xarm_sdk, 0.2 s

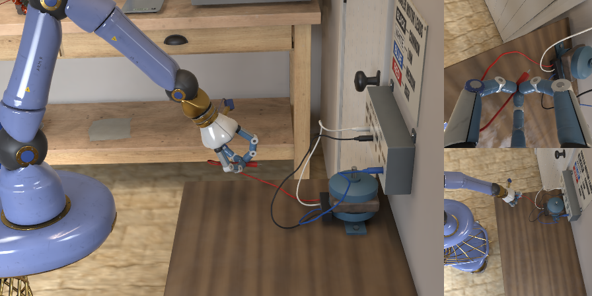R 545 98 95, 52 8 -85, 55 -80 26, 5, tips 0 -11 132, 9 5 130, -8 6 132. Base. Camera 592 -1232 885, -6 87 -49, 100 4 -6
arm.set_servo_cartesian([545.0, 98.3, 94.5, 163.2, -27.2, 42.4])
arm.set_gripper_position(31)
arm.move_thumb(0.0, -11.0, 131.7)
arm.move_index(9.4, 5.3, 130.1)
arm.move_middle(-8.2, 5.9, 132.3)
base.move(0.0, 0.0, 0.0)

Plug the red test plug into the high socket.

arm.set_servo_cartesian([565.3, 88.8, 141.2, 160.5, -28.9, 41.2])
arm.set_gripper_position(0)
arm.move_thumb(0.0, -7.5, 129.1)
arm.move_index(8.0, 4.5, 129.5)
arm.move_middle(-3.9, 2.7, 128.8)
base.move(0.2, 0.0, 0.0)
